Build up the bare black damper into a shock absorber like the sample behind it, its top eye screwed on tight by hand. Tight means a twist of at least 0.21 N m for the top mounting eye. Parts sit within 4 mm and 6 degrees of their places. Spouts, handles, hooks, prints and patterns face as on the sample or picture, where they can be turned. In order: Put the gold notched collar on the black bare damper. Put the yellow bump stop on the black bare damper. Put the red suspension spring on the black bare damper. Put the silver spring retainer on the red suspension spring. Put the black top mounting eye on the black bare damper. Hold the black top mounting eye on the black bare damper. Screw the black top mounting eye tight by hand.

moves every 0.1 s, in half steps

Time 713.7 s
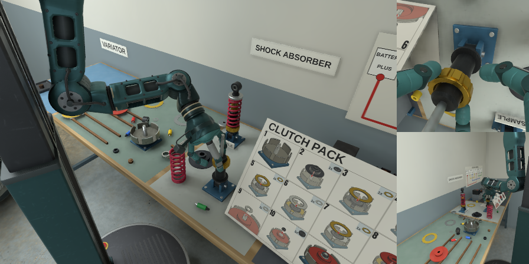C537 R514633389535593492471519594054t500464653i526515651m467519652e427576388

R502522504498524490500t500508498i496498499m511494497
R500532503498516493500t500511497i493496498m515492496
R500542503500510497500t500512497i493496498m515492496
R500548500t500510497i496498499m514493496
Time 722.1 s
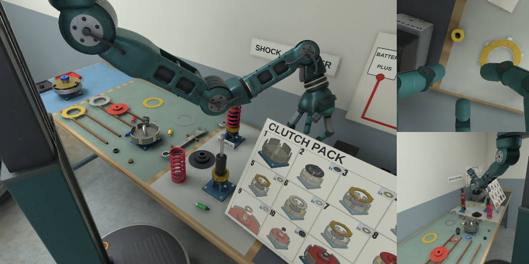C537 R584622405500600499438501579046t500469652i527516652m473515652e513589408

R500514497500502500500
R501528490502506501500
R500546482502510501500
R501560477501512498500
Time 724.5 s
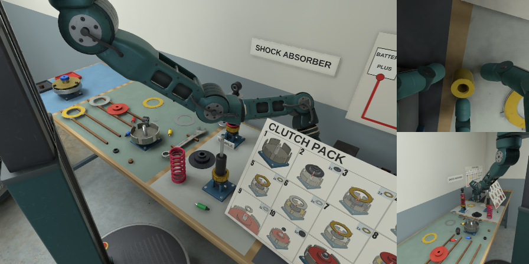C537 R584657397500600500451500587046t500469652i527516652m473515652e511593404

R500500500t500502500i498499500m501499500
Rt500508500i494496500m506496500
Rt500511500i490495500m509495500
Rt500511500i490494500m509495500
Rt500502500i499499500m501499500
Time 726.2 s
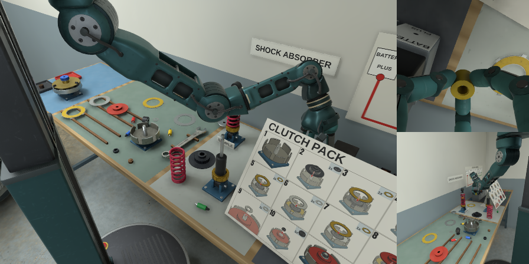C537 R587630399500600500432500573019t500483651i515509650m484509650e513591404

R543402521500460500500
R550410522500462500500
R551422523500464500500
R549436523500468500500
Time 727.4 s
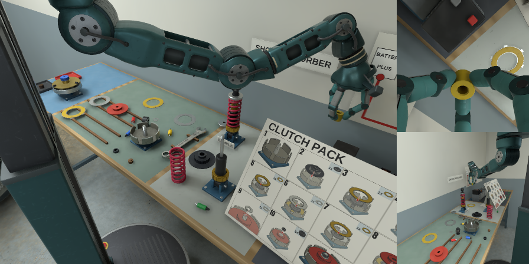C537 R603604406500600500409500540019t500483651i515509650m484509650e525568405

B495500504
B485500510
B473500520
R493494499 B463499529
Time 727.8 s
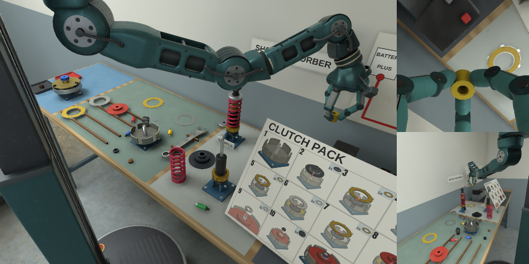C537 R599605407500600500408500539019t500483651i515509650m484509650e520568404

B454498537
B445498541
B439497543
R498500499 B434497547
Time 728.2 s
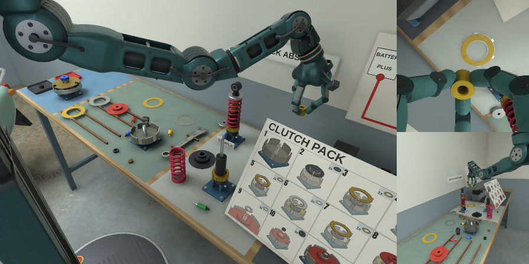C537 R576604415500600500404500528019t500483651i515509650m484509650e498568403

B431496549
B430496549
Ri467481474m534479472 B430496549
B433497545
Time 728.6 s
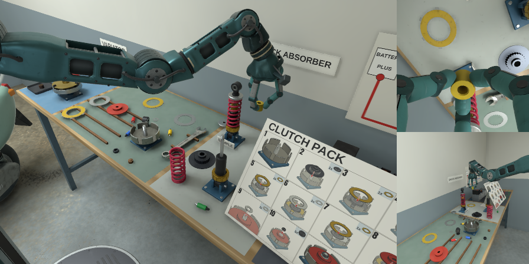C537 R545604421500600500401500514019t500483651i515509650m484509650e470568398

B437497542
B443497539
B450498534
B459498526
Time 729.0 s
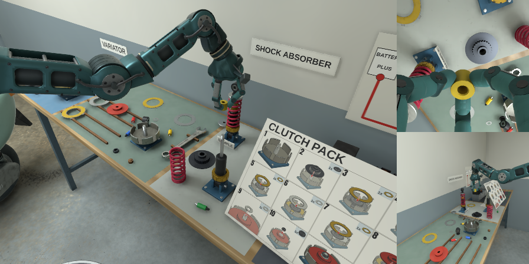C537 R519604421500600500400500502019t500483651i515509650m484509650e448568391

R504502501 B470499519
B481499513
R506504500499500502500 B491499505
R506504502
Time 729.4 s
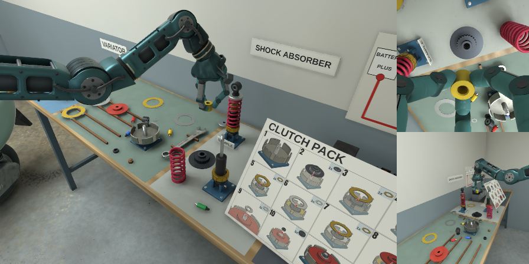C537 R510603420500600500400500498019t500483651i515509650m484509650e440568386

hold
hold
hold
hold
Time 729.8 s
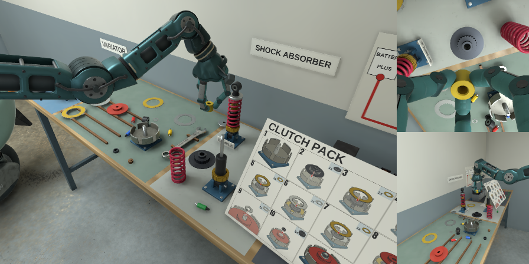C537 R511604420500600500400500498019t500483651i515509650m484509650e440567386

hold
Ri468481475m534479472
Rm534479472
Rm534479472
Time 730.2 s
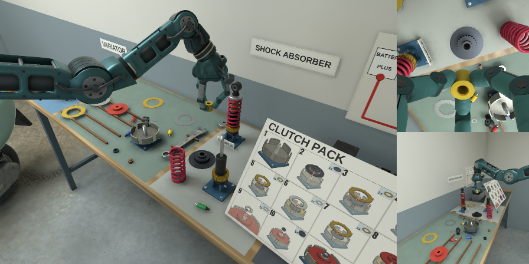C537 R510604420500600500400500498019t500483651i515509650m484509650e440567386

Rm534479472
R498494499m534479472 B500500500
R500482497m534479472
R506470487500504500500m534479472
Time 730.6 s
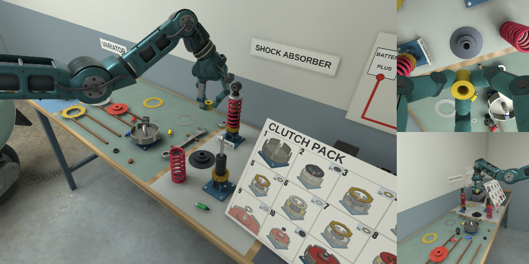C537 R510602420500600500400500498019t500483651i515509650m484509650e440567387

R513466466500508500500m534479472
R521472442500512500500m534479472
R528488421500518500500m534479472
R531500411500520500500m534479472
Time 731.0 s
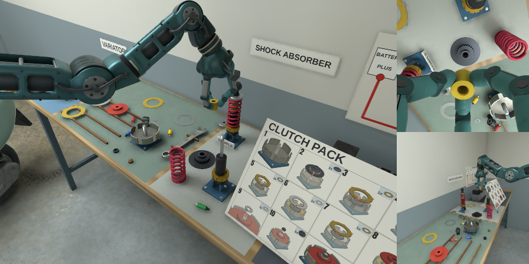C537 R514597409500600500400500507019t500483651i515509650m484509650e443565382

R530506415500518500500m534479472
R524506431500516500500m534479472
R518504452500512500500m534479472
R509502471m534479472
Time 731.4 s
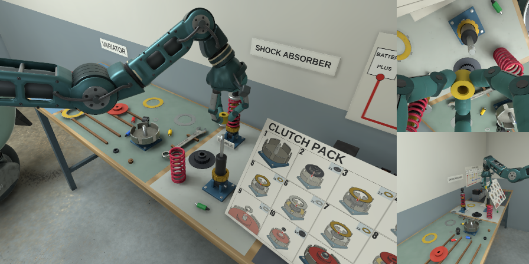C537 R520598395500600500402500518019t500483651i515509650m484509650e446567374

R503500487m534479472
Rm534479472
Rm534478472
Rm534478472
R498502496m534478472
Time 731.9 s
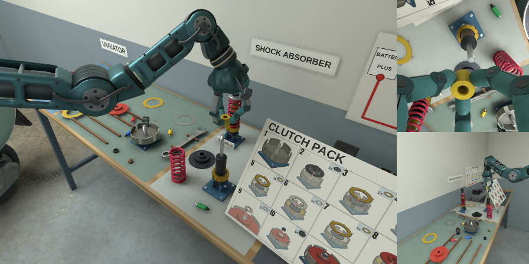C537 R520598393500600500402500519019t500483651i515509650m484509650e447567373

R495508488500502500500m534478472
R493516481m534478472
R494520479m534478472
R494520482m534478472
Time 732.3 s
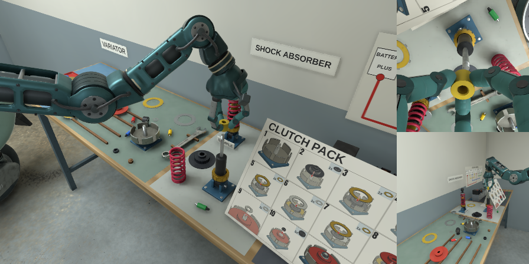C537 R519601390500600500402500520019t500483651i515509650m484509650e446571372

R497520492m534478472
R498520499m534478472
R499522502m534478472
R500526500m534478471
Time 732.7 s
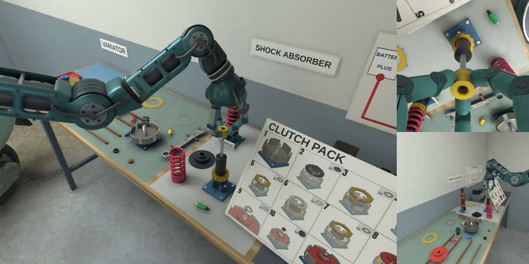C537 R519605388500600500402500520019t500483651i515509650m484509650e445574371

R500538500m534478471
R500552500m534478472
R500568500m534478472
R500572500i468481476m534478472
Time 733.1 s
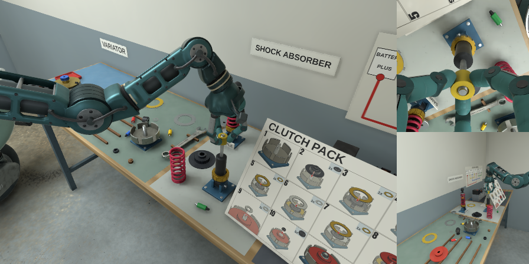C537 R519612388501600500402501519019t500483650i515509650m484509650e443577370

R499566502m534478472
R500554500m534478472
R500548500m534478472
R500542500m534478472
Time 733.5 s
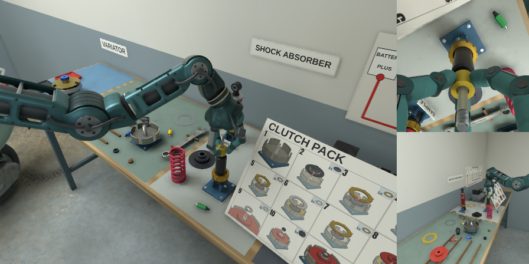C537 R519622388500600500402500519019t500483650i515509650m484509650e442581369

R499536502m534478472
R500530500m534478472
Rm534478472
Rt500528483i466481473m534480473
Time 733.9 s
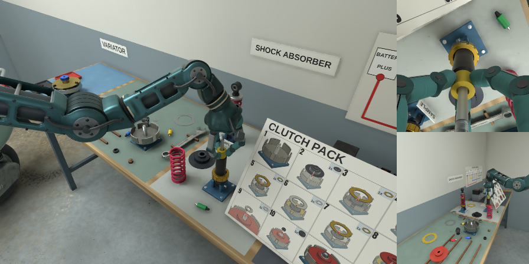C537 R519623388502600501402501520019t500483650i515509650m484509650e441581369

hold
hold
R500522500
R500516500
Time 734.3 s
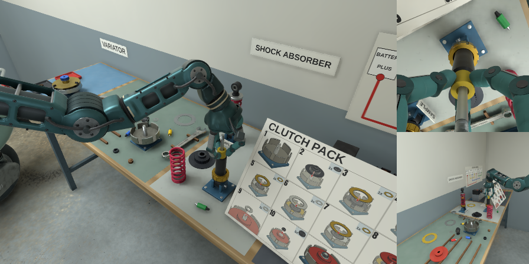C537 R519623388501600501402501520019t500483650i515509650m484509650e441581369

R500510500
R500504500t500522488i473485481m527484481
Rt500508496i490494495m510494495
Rt500499500i500500501m500500501
Rt500499500i501500500m499500500
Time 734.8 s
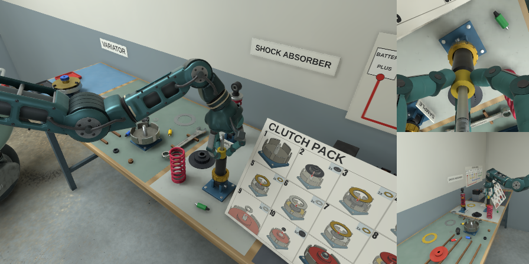C537 R519623388500600500402500520022t500481651i516509651m483510651e441581369

Rt500499500i501501500m499501500
Rt500499499
hold
Ri500500499m500500499
R499498502t500498500i502501499m499501499
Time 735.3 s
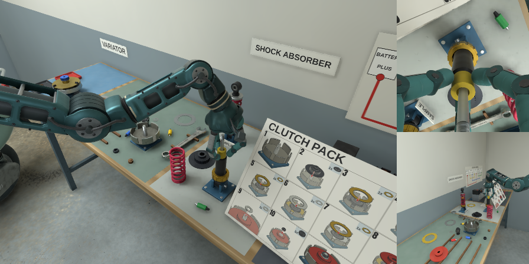C537 R519624388500600500402500520025t500479650i517510651m481511651e441581369

R499486502t500494501i507504500m494503500
R500470500t500493502i507504502m494503502
R500448500t500494502
R500428500t500495501i505503501m496502501
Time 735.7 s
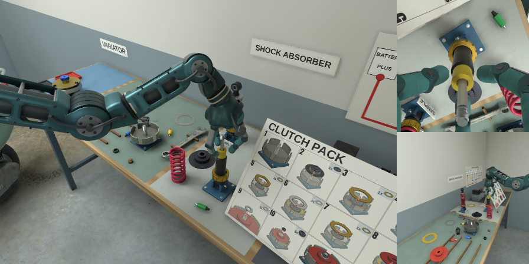C537 R519618388500600500402500520038t500473652i524514652m476514652e442580370

R500412500t500491501i508505501m492505501
R496408502500498500500t500486500i512507500m488507500
R481424507500496500500t500488500i511506500m489506500
R461446514499492502500i507504500
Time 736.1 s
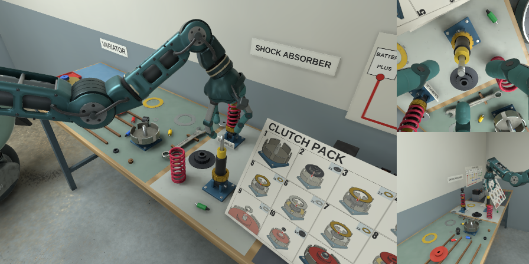C537 R517600389501600500402500518063t500460652i534520652m466520652e445573371

R435472523499488502500t500497500
R413490531499486502500
R402512535500484500500
R403530533500484500500
